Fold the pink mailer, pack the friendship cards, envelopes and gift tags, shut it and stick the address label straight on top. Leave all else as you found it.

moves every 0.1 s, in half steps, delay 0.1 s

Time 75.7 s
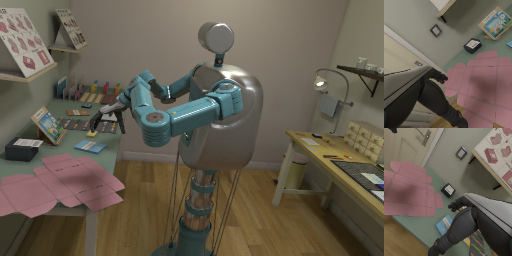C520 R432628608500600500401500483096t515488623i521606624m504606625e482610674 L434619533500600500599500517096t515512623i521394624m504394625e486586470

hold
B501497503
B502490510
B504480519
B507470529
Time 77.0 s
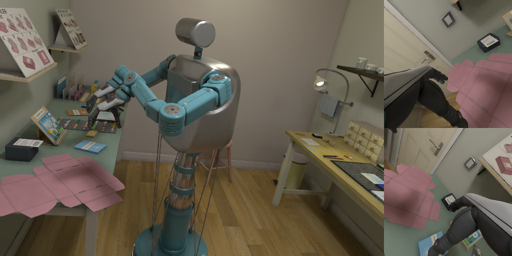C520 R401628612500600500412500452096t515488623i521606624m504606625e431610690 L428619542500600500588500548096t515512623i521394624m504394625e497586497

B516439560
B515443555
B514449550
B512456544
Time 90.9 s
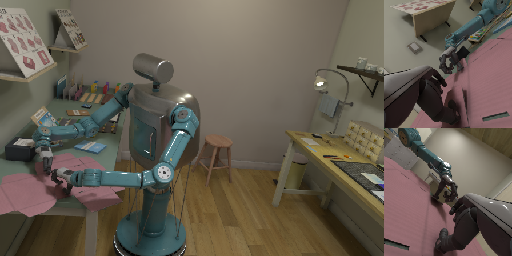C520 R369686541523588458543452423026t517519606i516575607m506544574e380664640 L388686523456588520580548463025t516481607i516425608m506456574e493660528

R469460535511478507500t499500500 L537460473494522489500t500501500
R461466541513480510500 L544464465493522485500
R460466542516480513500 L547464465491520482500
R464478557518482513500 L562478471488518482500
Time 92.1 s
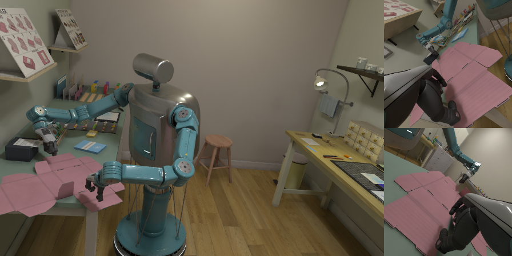C520 R354684581511599489573485433026t516519606i516575607m506544574e365655658 L429684511488599510573516433026t516481607i516425608m506456574e513648518

hold
hold
L500500500
R496502488 L482492499504502502500
R491508466499502498500 L446478500510502510500
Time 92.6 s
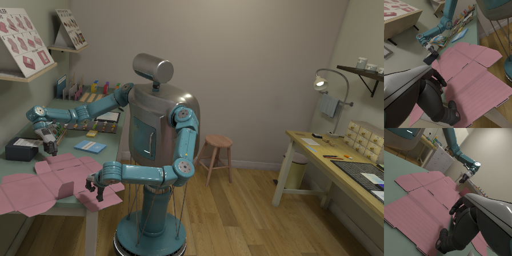C520 R354684581511599489573485433026t516519606i516575607m506544574e365655658 L429684511488599510573516433026t516481607i516425608m506456574e513648518

R486512450498504497500 L419468498512502516500
R485514446498504497500 L411464497514500517500
R489518448498504497500 L418472496515500516500
R492530448496502498500 L429492495513502513500
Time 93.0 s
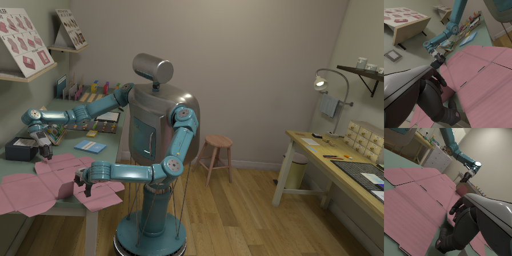C520 R352687572513598488571482432025t517519606i516575607m506544574e366652648 L414678511480596519570528434026t516481607i516425608m506456574e499647519

R505532455 L449508500507502509500
R515518468 L471516505502500506500
R520506477500502500500 L485522510
R519504479 L489524512
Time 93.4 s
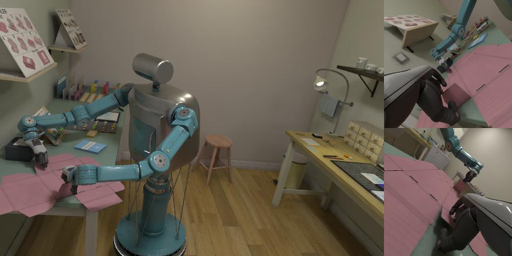C520 R352692563514598486570480432026t516519606i516575607m506544574e369649639 L403678512473593526567537436026t516481607i516425608m506456574e486645522

R519496482496500495500 L487518510
R517476486490500490500 L489508509500498500500
R514462486486502486500 L492504506
R515460483486502486500 L495504504
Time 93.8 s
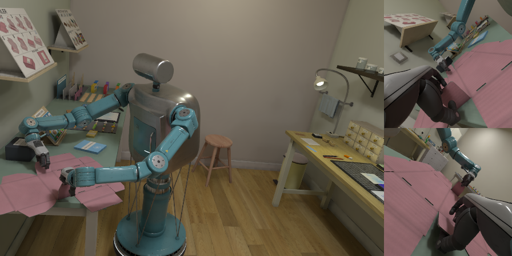C520 R356690559517597483569476432026t516518606i516575607m506544574e370650637 L400681514472593526567538436026t516481607i516425608m506456574e485647523

R521464478488506489500 L492500506500496500500
R526468472491510492500 L487498510500492500500m500500501
R529474466492516493500t501500500 L478494517501486502500
R534484460492524493500 L466490527505478506500
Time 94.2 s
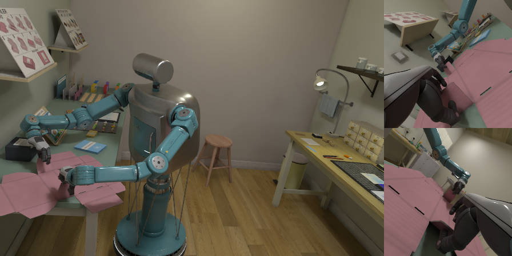C520 R361682554524593474564464432026t516518606i516575607m506544574e371652638 L398681516472593525569538438026t516481607i516425608m506456574e486648523

R536496459491528492500 L458496534507472509500e522528508
R536508459488530492500 L458506534507470512500
R528520468487528493500 L467520526508474514500
R516534482488522494500t499500500 L483536514507478512500
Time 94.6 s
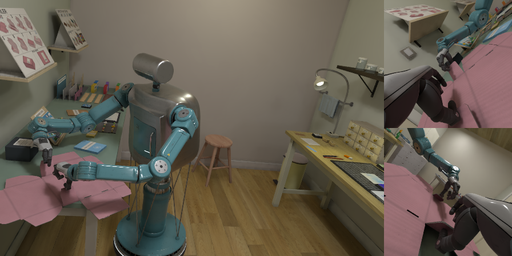C520 R368681545523590463548457423026t517518606i516575607m506544574e376660640 L390681522462590522577544453026t516481607i516425608m506456575e489653525

R504542492492514496500e518528519 L492542503503484508500
R499540498496506498500 L499538498
R498528501 L500528497
R498514501 L500516500
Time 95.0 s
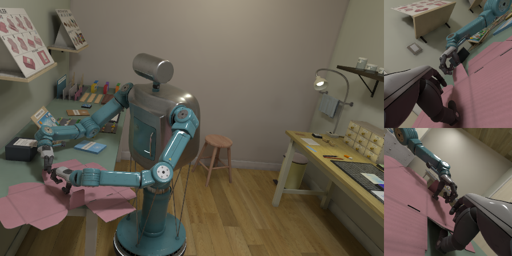C520 R370688542521587455537451421026t516518606i516575607m506544574e380666643 L387688524455587521579550464026t516481607i516425608m506456575e492660529

R498490504501496502500 L503494500499504498500
R495462507505488503500 L506466498498514494500t500501500
R487446516509482505500 L516448488497520492500
R475454530512480506500 L531452475494520489500
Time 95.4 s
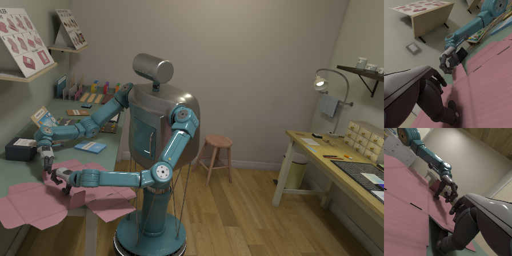C520 R369686542522588457541452422026t516518606i516575607m506544574e379665642 L388686523457588522578548460025t516481607i516425608m506456575e491659528

R464464539513478507500 L542464466492520486500
R461464541516478510500 L544464462490520485500
R464470551516480513500 L553470468489520483500
R470488568517484515500 L568486474488518482500
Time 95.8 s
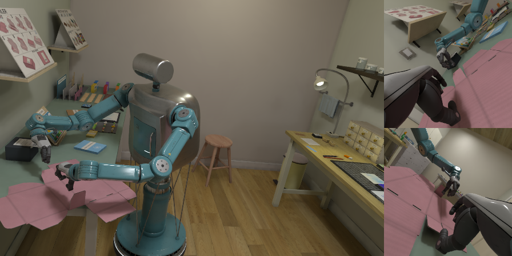C520 R363678550522593470555462426026t516518606i516575607m506544574e371655641 L396678517468592522575538446026t516482607i516425608m506456575e490650523

R475508581516486513500 L582508481488516482500
R481526589514488512500 L590526487489512486500e564496484
R488536594513490510500 L595538491490510487500e577504487
R489538596513490510500 L596538492490508487500
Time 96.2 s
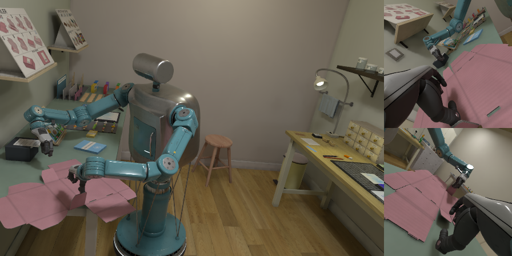C520 R357678567516597482566476428026t516518606i516575607m506544574e367654649 L413678512482597516572524435026t516482607i516425608m506456575e498646519

R490530574509492508500 L575530494491506489500
R495514535505496503500 L536514497
R499504508
L499500498
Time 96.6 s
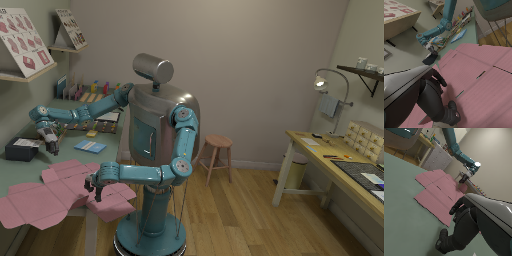C520 R356684582511599489570485431026t516518606i516575607m506544574e366657661 L428684510488599510570516431026t516482607i516425608m506456575e510647517

hold
hold
R503502485 L498462494501500502500
R508504465499500498500 L493432485502500503500
